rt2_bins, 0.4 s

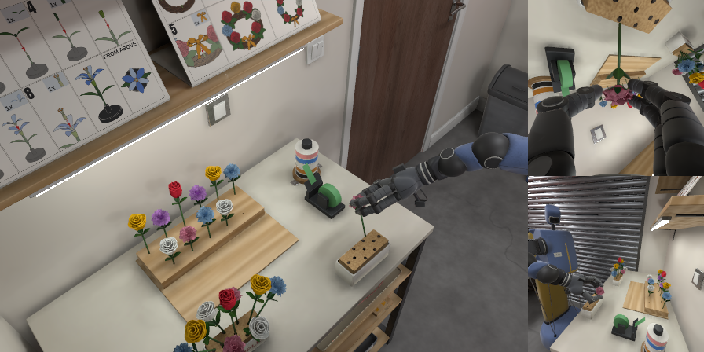R 778 -223 189, 43 71 -56, -61 69 40, 42, tips 0 -34 176, 15 29 177, -15 33 178. Base. Camera 176 380 1156, 62 -31 -72, -50 -86 -6

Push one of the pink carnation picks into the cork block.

0 128 129 123 137 124 123 210 128 128 128 128 128 128 128 128 128 128 128 128
